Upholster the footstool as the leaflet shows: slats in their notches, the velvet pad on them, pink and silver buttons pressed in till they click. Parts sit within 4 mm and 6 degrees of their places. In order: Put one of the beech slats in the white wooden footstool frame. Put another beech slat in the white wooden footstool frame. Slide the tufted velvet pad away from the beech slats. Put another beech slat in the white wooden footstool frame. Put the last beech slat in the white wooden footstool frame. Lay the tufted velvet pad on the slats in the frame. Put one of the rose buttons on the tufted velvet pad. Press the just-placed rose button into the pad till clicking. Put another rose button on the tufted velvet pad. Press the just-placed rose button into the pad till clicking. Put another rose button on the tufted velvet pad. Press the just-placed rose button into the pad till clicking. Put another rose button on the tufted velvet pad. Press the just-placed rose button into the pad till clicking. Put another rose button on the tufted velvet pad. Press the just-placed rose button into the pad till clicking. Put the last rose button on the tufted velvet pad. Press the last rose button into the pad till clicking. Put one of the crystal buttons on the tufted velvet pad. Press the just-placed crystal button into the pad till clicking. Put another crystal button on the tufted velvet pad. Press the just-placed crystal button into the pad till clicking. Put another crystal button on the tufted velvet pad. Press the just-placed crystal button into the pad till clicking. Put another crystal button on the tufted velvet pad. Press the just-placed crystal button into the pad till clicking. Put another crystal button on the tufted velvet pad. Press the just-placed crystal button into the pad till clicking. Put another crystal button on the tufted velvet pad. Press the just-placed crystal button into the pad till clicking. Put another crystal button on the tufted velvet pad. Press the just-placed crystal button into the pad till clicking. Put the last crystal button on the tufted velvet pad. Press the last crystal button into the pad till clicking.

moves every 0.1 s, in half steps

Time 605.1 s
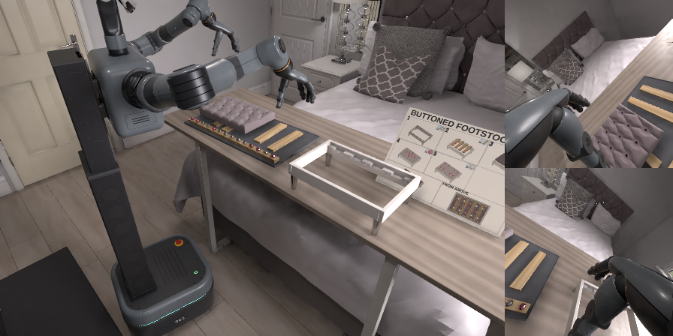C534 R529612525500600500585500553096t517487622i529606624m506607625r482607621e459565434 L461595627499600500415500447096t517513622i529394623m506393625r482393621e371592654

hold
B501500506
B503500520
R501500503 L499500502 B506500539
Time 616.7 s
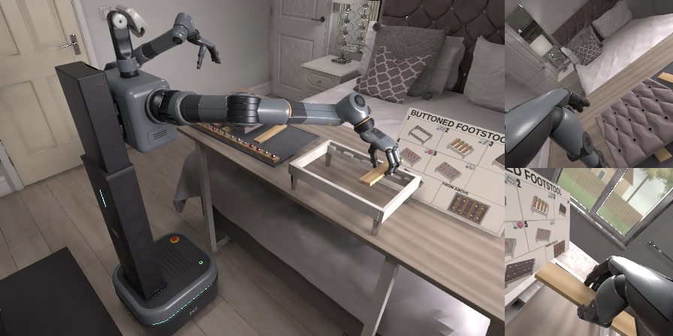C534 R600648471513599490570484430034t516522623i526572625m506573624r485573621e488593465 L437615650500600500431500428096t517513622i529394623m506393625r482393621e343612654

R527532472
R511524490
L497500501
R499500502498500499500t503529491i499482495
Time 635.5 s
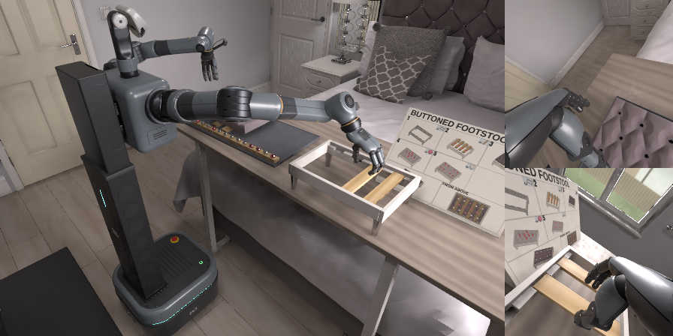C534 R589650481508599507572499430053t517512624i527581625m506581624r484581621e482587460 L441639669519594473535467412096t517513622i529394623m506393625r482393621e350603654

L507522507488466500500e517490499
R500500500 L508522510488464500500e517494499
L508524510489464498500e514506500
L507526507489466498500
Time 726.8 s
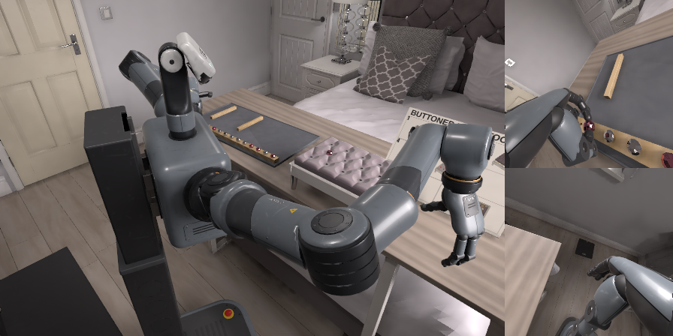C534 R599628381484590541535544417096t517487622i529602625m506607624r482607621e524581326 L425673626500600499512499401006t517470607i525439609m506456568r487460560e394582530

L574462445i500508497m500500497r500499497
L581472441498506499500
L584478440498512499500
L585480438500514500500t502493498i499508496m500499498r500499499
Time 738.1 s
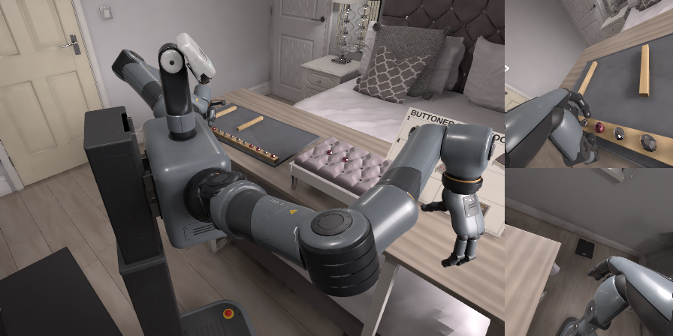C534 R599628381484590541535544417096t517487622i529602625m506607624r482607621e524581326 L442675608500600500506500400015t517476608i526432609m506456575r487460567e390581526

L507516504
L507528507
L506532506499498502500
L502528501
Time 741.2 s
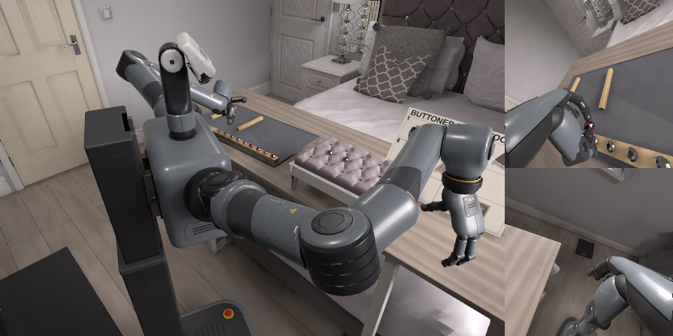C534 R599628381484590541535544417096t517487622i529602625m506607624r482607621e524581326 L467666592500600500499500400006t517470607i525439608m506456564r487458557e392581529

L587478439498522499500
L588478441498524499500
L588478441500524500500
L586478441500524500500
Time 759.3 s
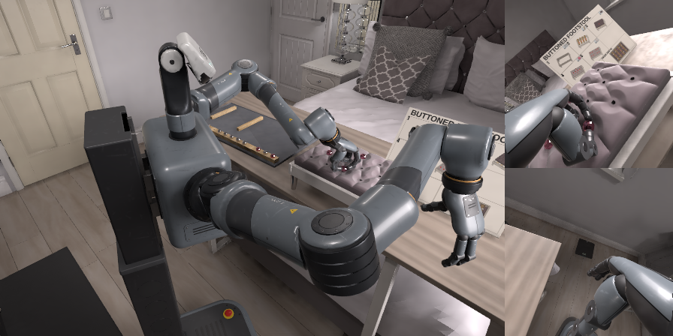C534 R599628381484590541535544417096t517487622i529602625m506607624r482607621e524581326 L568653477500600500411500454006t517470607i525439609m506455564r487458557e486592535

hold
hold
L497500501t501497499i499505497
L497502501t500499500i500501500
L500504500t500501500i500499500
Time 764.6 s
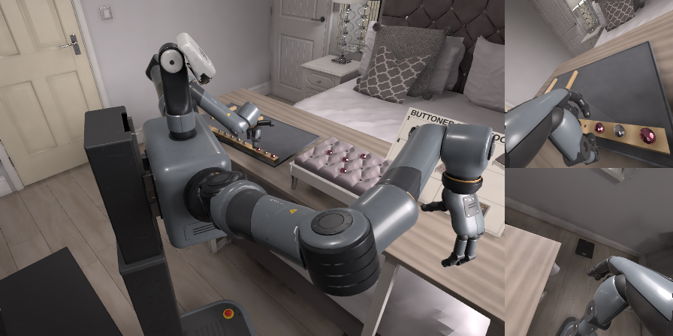C534 R599628381484590541535544417096t517487622i529602625m506607624r482607621e524581326 L495675558501600500495500400015t517476608i526432609m506456575r487460566e411589544

hold
L501500498
hold
hold
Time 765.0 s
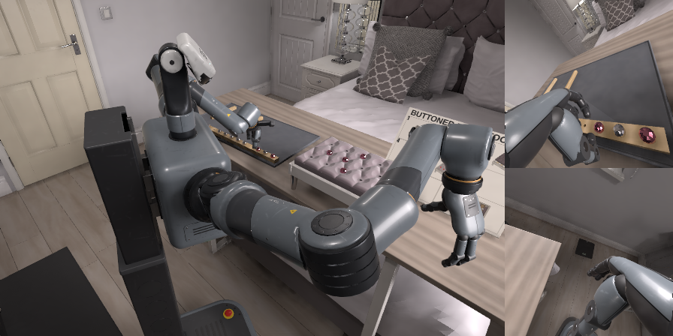C534 R599628381484590541535544417096t517487622i529602625m506607624r482607621e524581326 L495675558501600500495500400015t517476608i526432609m506456575r487460566e411589544

L505516503499500502500
L510530507
L508532505499500502500
L503528502
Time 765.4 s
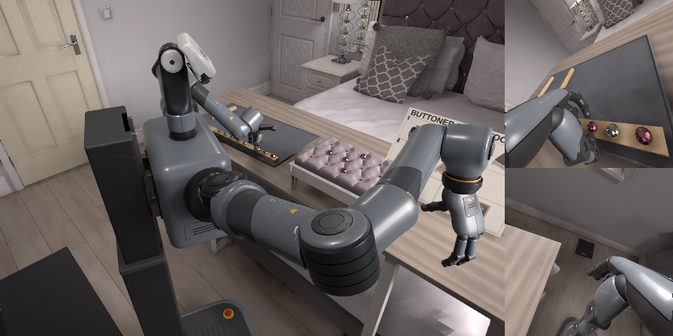C534 R599628381484590541535544417096t517487622i529602625m506607624r482607621e524581326 L497681558499600499495499400015t517476608i526432609m506456575r487460566e416589546

L500522500
L498514499
L498508499
L499506502
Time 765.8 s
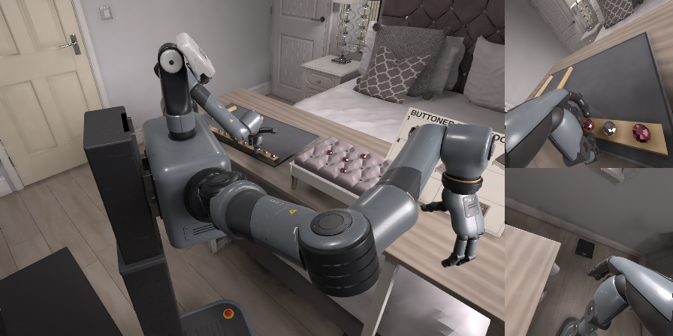C534 R598628381484590541535544417096t517487622i529602625m506607624r482607621e524581326 L497683558500600500495500400015t517475607i526432608m506456575r487460566e418589547

Li500500501
hold
Lt500498501i500502501
Lt500496501i500504501
hold
Lt500496500i499505500
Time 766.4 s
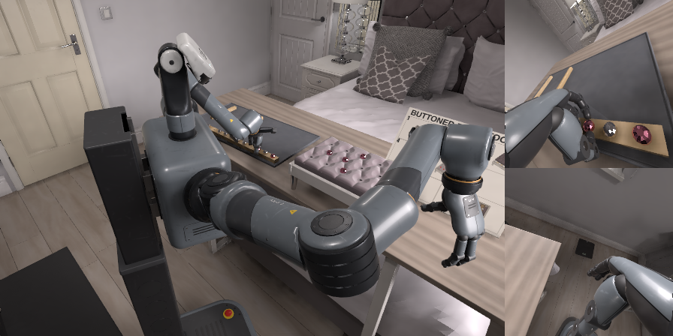C534 R598628381484590541535544417096t517487622i529602625m506607624r482607621e524581326 L497683559500600500495500400011t517473607i526435609m506456575r487460566e418589547

Li500499500
Li500499500
Lt500502500i500501500
Lt501500500i499505499m500500499r500500499
Lt501497499i500508498m500500497r500500497
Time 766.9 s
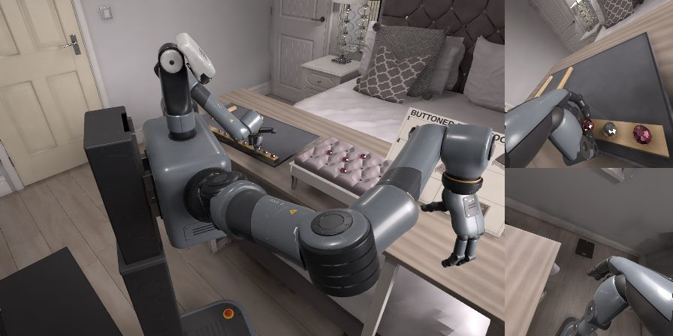C534 R599628381484590541535544417096t517487622i529602625m506607624r482607621e524581326 L497683559500600500495500400009t517471607i526435608m506456575r487460566e418589547

Lt501495499
L498502499t501494499i500506498m500500497r500500497
L498488499i500506498m500500497r500500497
L501470498m500500497r500500497
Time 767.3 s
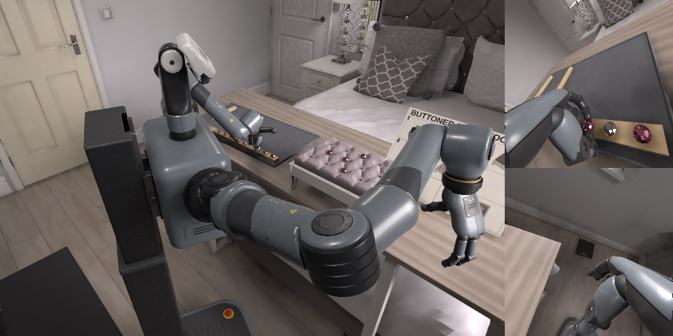C534 R599628381484590541535544417096t517487622i529602625m506607624r482607621e524581326 L497683559500600499495499400007t518470607i525438608m506456571r487460563e417589547

L515448495t501494498i500507497m500500497r500500497
L530434491
L554434480500502500500t501493498m500500497r500499497
L576442468500506500500e557488515
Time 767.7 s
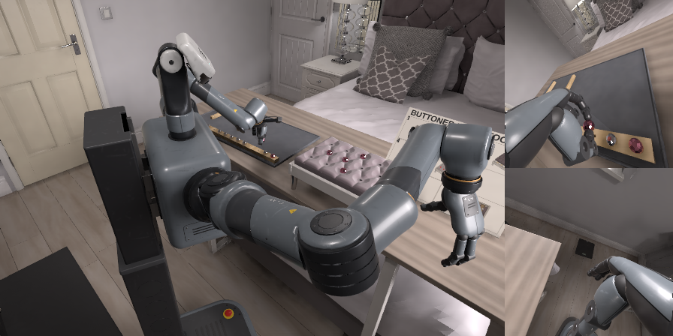C534 R598628381484590541535544417096t517487622i529602625m506607624r482607621e524581326 L503670556500600499494499400006t517470607i525438608m506456567r487460559e418587546

L583446456500514500500m500500497
L580452447499520502500r500499499
L576448442500526500500
L572450437501528498500m500499499r500498499
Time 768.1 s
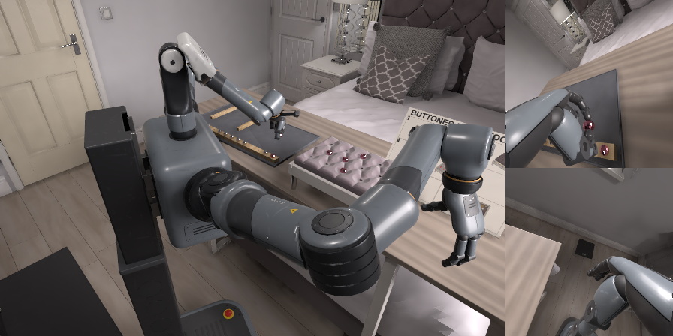C534 R599628381484590541535544417096t517487622i529602625m506607624r482607621e524581326 L520659545499600499480499402006t517470607i525438609m506456564r487458557e432584549

L571452434501530498500
L570454436500532500500
L571454434500534500500e556476491
L571456431500536500500e556474486
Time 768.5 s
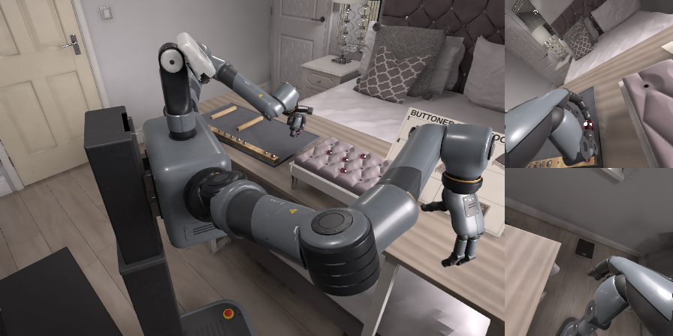C534 R599628381484590541535544417096t517487622i529602625m506607624r482607621e524581326 L534650532499600500460500409006t517470607i525438609m506455564r486457556e445580548

L571462431500536500500
L572468430498536499500
L572480430498536499500
L576488427501536498500e568490475
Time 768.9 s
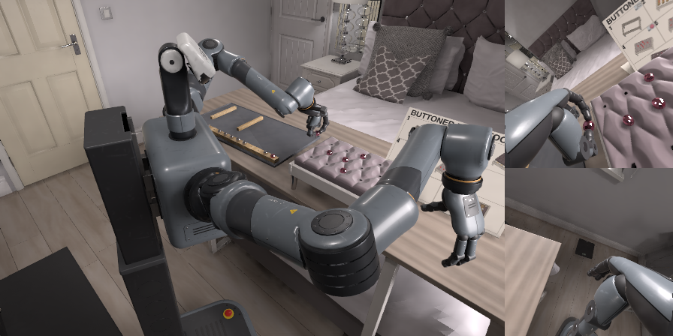C534 R599628381484590541535544417096t517487622i529602625m506607624r482607621e524581326 L552641515499600500433499425006t517470607i525438609m506455564r486457556e459577544

L577494426501536498500e568492472
L577496426499534497500e566498471
L576500427499532497500e567502467
L576504427501528498500
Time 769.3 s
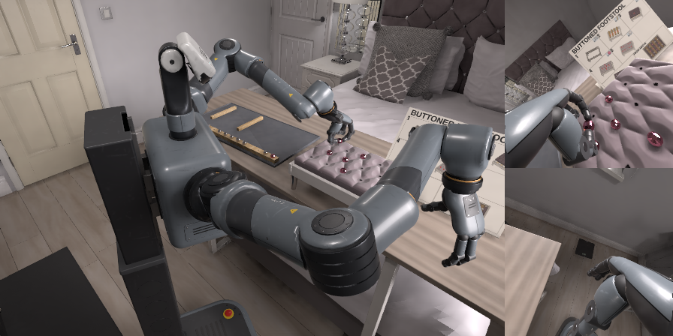C534 R599628381484590541535544417096t517487622i529602625m506607624r482607621e524581326 L567640500499600500418500443006t517470607i525438609m506455564r486457556e474576537

L574510429500520500500
L567518436498512499500
L544532457
L520542480
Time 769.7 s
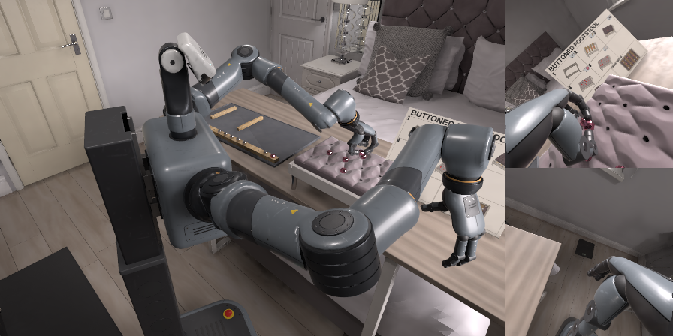C534 R599629381484590541535544417096t517487622i529602625m506607624r482607621e524581326 L583644484499600500411499454006t517470607i525438609m506455564r486457556e488579528

L506532494499500497500
hold
hold
L499500502
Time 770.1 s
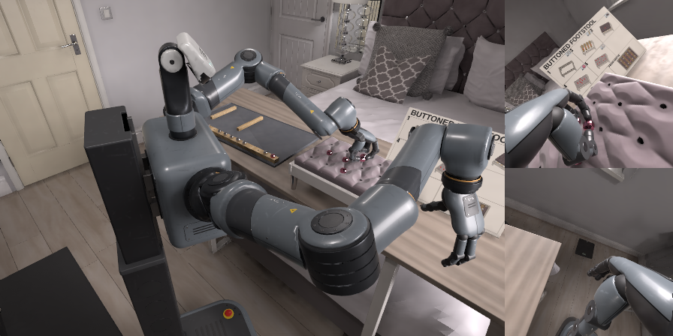C534 R599628381484590541535544417096t517487622i529602625m506607624r482607621e524581326 L583648483500600500411500455006t517470607i525438609m506455564r486457556e490582527

hold
hold
hold
hold
L501500498e500492496
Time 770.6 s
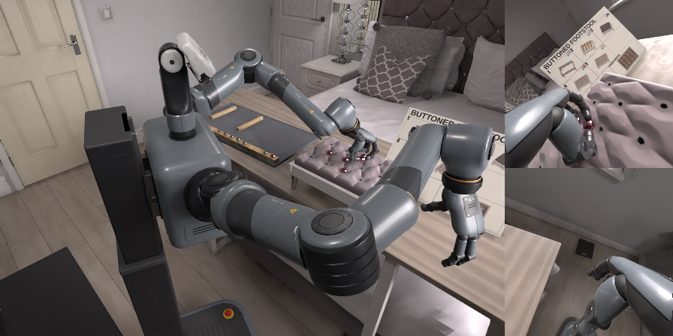C534 R599628381484590541535544417096t517487622i529602625m506607624r482607621e524581326 L583649484500600500411500454006t517470607i525438609m506455564r486457556e490582527

L503504495
L504506491
L504508491
L502508494
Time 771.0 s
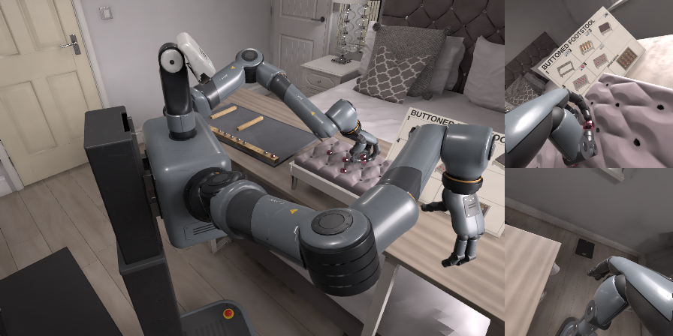C534 R599628381484590541535544417096t517487622i529602625m506607624r482607621e524581326 L584650482500600500411500454006t517470607i525438609m506455564r486457556e491581526

L498510499
L500508500
L500508500
L500506500
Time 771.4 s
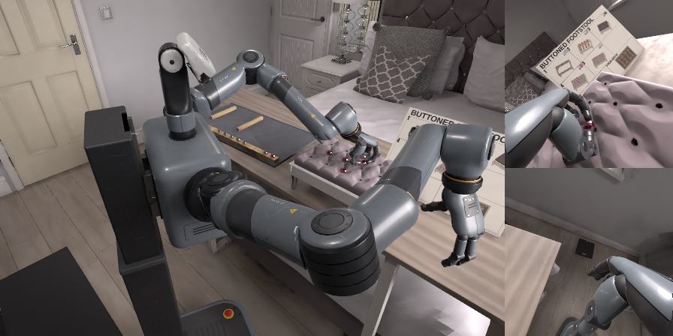C534 R599628381484590541535544417096t517487622i529602625m506607624r482607621e524581326 L584652482500600500411500454006t517470607i525438609m506455564r486457556e492582526

L498506499
L500508500
L500508500
L500506500
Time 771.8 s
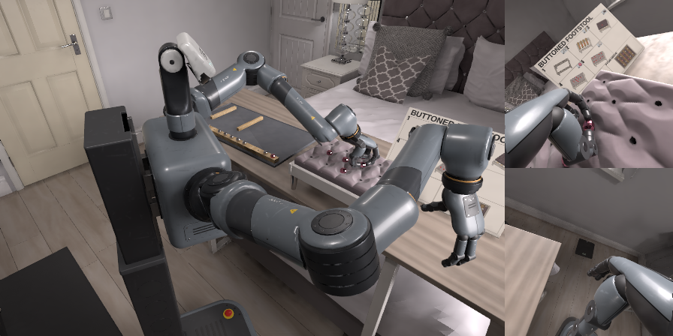C534 R599628381484590541535544417096t517487622i529602625m506607624r482607621e524581326 L584653482500600500411500454006t517470607i525438609m506455564r486457556e492583526

hold
hold
hold
Lt501496499i500505498
L499502502t500499500i500501500
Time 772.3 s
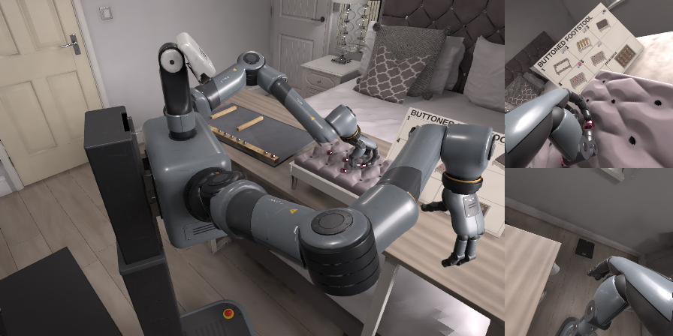C534 R599628381484590541535544417096t517487622i529602625m506607624r482607621e524581326 L584654482500600500411500454007t517470607i525438609m506455564r486457556e492583526

Lt500501500i500499500
L500502500t500502500i500498500
Lt500502500i500498500
L500498500t500503500i500497500
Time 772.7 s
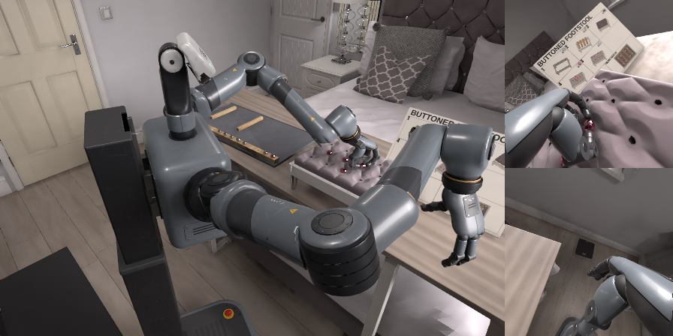C534 R599628381484590541535544417096t517487622i529602625m506607624r482607621e524581326 L584654482500600500411500454010t517472607i526436609m506455564r486457556e492584526

L500488500t500503500i500497500
L500480500i500497500m500501505r500502504
L508482505m500500506r500501505
L517490511m500500506r500501505
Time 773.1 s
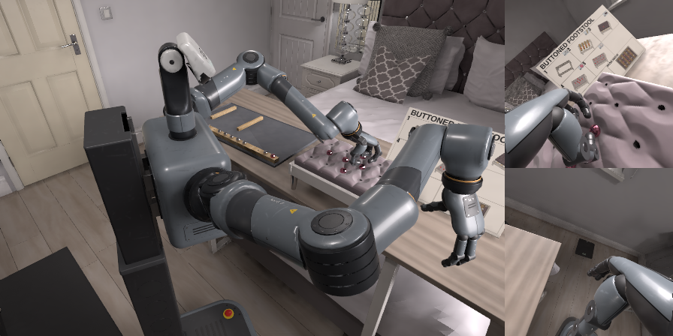C534 R598628381484590541535544417096t517487622i529602625m506607624r482607621e524581326 L586651483500600500411500454014t517475607i526432609m506456569r487458560e492583526

L522498514t501501500m500500506r500501506
L521506511
L512516508m500500504r500501504
L502522504m500500502
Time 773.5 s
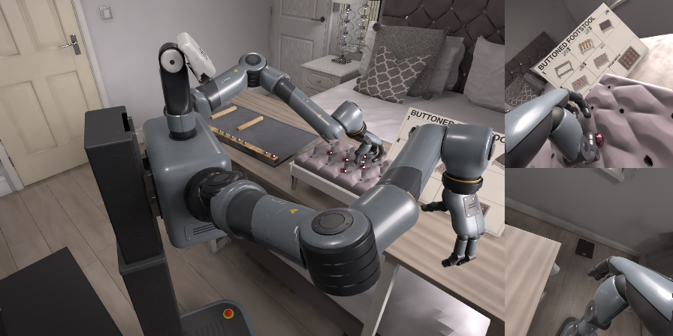C534 R599628381484590541535544417096t517487622i529602625m506607624r482607621e524581326 L589652485500600500411500454015t518475606i526432609m506456574r487460566e493584525

L499520502
Lt500501502
hold
hold
L501496503t499502503e498488496
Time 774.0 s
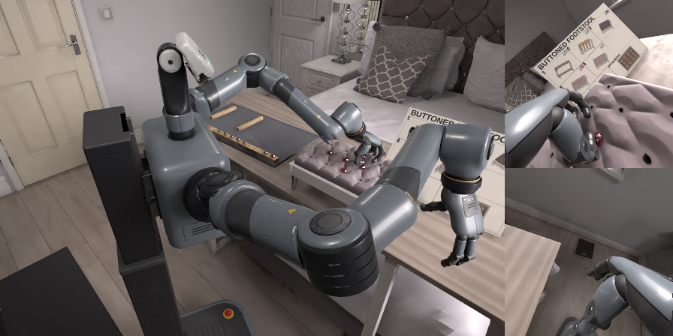C534 R598628381484590541535544417096t517487622i529602625m506607624r482607621e524581326 L589652484500600500411500455014t517475606i526432609m506456575r487460566e493585525

L498476506
L482456517
L456448531501498498500t500500499
L434460548500488500500
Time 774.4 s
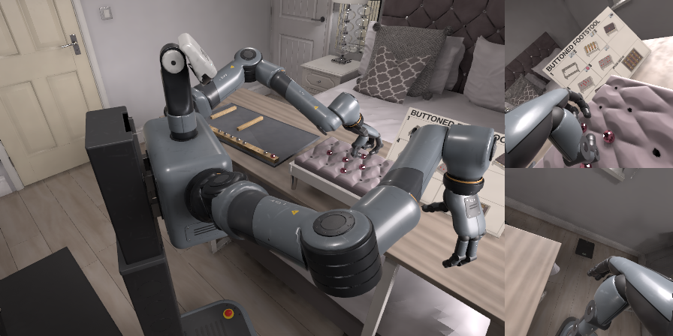C534 R599629381484590541535544417096t517487622i529602625m506607624r482607621e524581326 L585645488500600500411500454016t517476609i526432609m506456575r487460566e488580529

L423482557500476500500e438478541
L420494560500468500500e437482538
L419500562499466502500e436488537
L421504559499466502500e442494531
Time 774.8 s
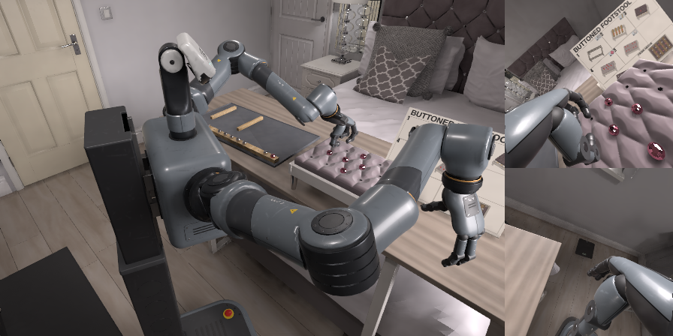C534 R599628381484590541535544417096t517487622i529602625m506607624r482607621e524581326 L567642501501600500423501436015t517476608i526432609m506456575r487460566e474576538

L424506558499464502500e446496525
L425508556499462502500
L426512555501464503500
L428520553501464503500
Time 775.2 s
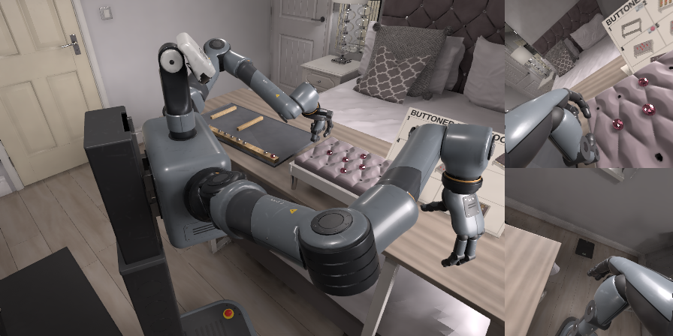C534 R599628381484590541535544417096t517487622i529602625m506607624r482607621e524581326 L551644514501600500443500418015t517476608i526432609m506456575r487460566e461577543

L429528554499464502500
L428536556499464502500
L425542556502466501500e451512513
L426546555502468501500
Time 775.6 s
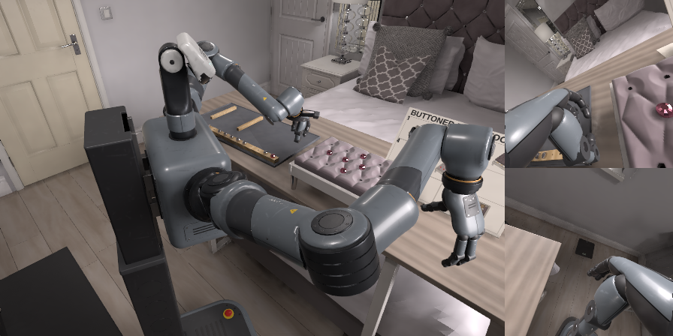C534 R599628381484590541535544417096t517487622i529602625m506607624r482607621e524581326 L537650524501600499464500407015t517476608i526432609m506456575r487460566e450580547

L425546554499468502500
L426550552499470502500
L429552551502476501500
L432556546502484501500
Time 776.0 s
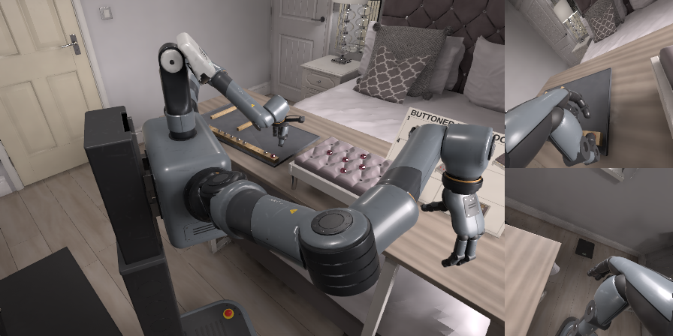C534 R599628381484590541535544417096t517487622i529602625m506607624r482607621e524581326 L519662538500600500488500401015t517476608i526432609m506456575r487460566e438584549

L439558539
L459556523500498500500
L480548509
L495530504
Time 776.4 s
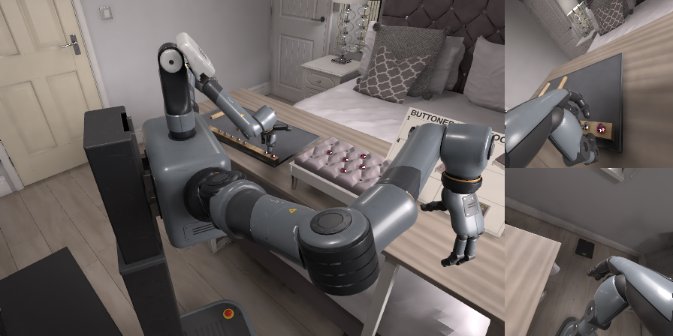C534 R598628381484590541535544417096t517487622i529602625m506607624r482607621e524581326 L510673543500600500491500400015t517476608i526432609m506456575r487460566e431588550

L502510501
hold
L498500499
hold
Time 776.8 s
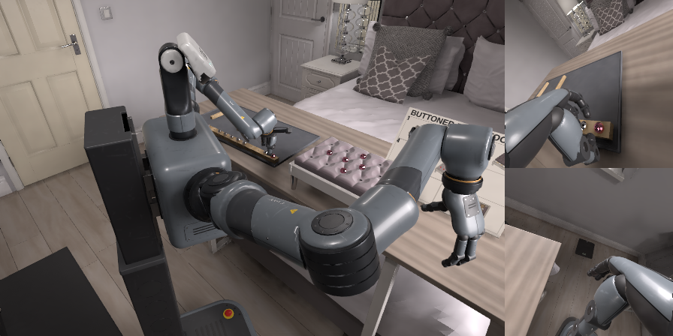C534 R599628381484590541535544417096t517487622i529602625m506607624r482607621e524581326 L510675544500600500491500400015t517476608i526432609m506456575r487460566e431589550

L500500500
L502502501
L505514503499500502500
L507526507e522500502
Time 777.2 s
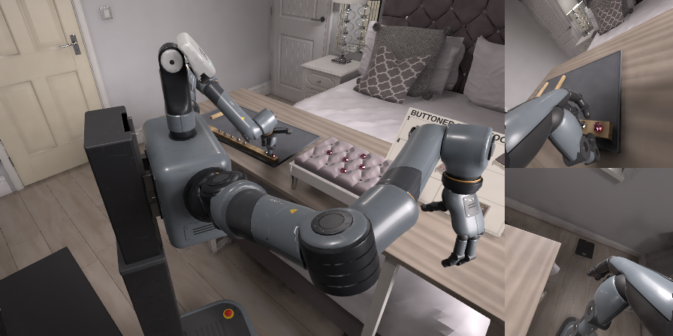C534 R599628381484590541535544417096t517487622i529602625m506607624r482607621e524581326 L511677544500600499491499400015t517476608i526432609m506456575r487460566e433589550

L506530506
L503526502
L498522499
L498516499
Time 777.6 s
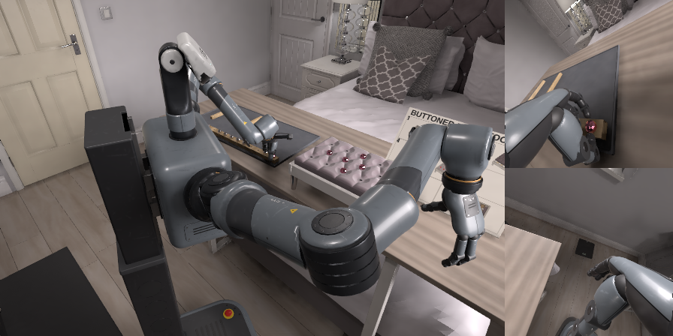C534 R599628381484590541535544417096t517487622i529602625m506607624r482607621e524581326 L511683544499600499492499400015t517476608i526432609m506456575r487460566e436590551

L500508500
hold
hold
Lt501498500i500502500
Lt501495500i500504500
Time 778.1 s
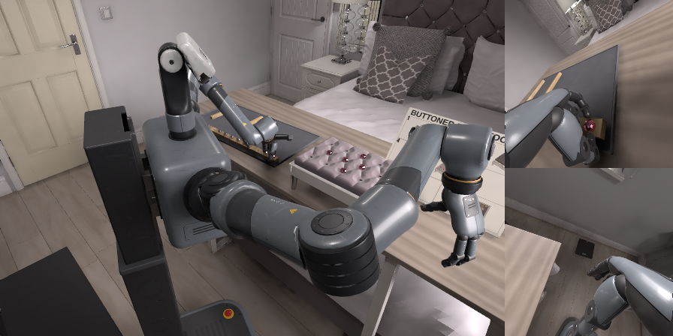C534 R599628381484590541535544417096t517487622i529602625m506607624r482607621e524581326 L511683545500600500491500400014t517475607i526433608m506456575r487460566e437590551

hold
Li500504501
L498504499i500499501
Lt499498500
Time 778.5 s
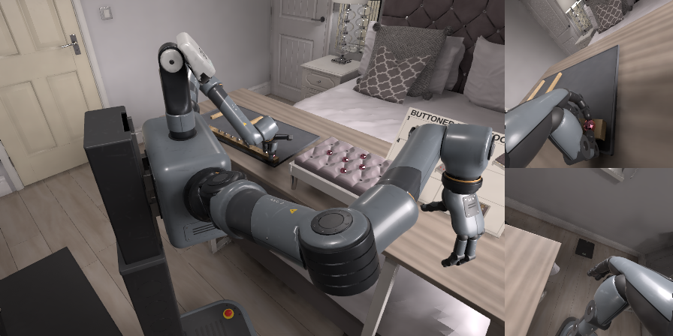C534 R599628381484590541535544417096t517487622i529602625m506607624r482607621e524581326 L512683545500600500492500400009t518471607i526435609m506456575r487460566e437590551

Lt500501500i500502499
Lt500498499i499506498m500500497r500500497
L498502499t501496498i500508497
L498488499m500500497r500500497
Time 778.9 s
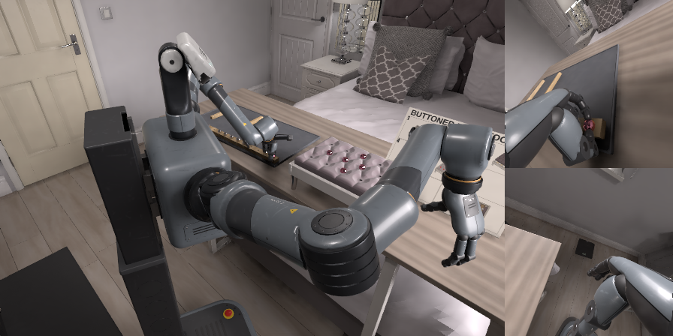C534 R599628381484590541535544417096t517487622i529602625m506607624r482607621e524581326 L511683544500600499491499400007t517470606i525438608m506456572r487460564e437590551

L500470500t501494498i500506498m500500497r500500497
L509446494m500500497r500500497
L521428485m500500497r500500497
L538424470t501494498i500507497m500500497r500500497
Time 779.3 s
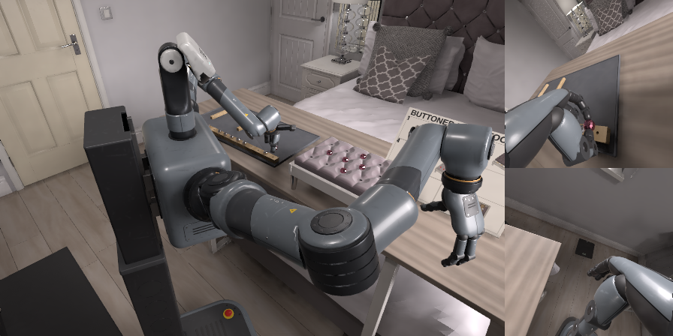C534 R598628381484590541535544417096t517487622i529602625m506607624r482607621e524581326 L514671542500600499492499400006t517470606i525438608m506456569r487460560e434587550

L554424457499504502500m500500497e541472496
L563428450499512502500m500500497r500499498e550468492
L565432447500518500500e549472491
L565436444500524500500m500500497r500499499e551474488
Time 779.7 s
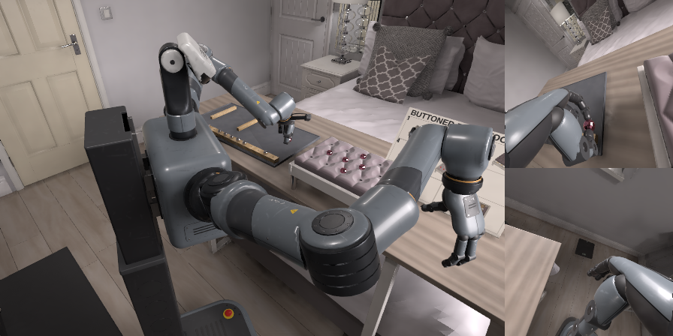C534 R599629381484590541535544417096t517487622i529602625m506607624r482607621e524581326 L528655531499600499481499402006t517470606i525438608m506456565r487459558e444582548

L566438443500526500500e552474486
L569442442500528500500m500499499r500499499e551474483
L571446439500530500500e554476480
L573460435501532498500e555482478
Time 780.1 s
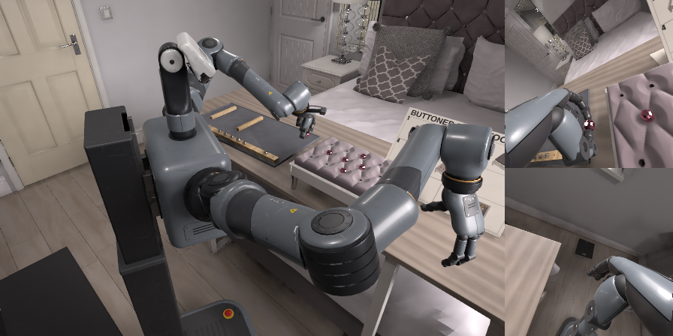C534 R599628381484590541535544417096t517487622i529602625m506607624r482607621e524581326 L543643518499600500460499408007t517470606i525438608m506455564r487458557e456576544

L576474435501534498500e558488476
L577484433498536499500e561494475
L577490433498538499500e561498473
L578496431501538498500e560502470
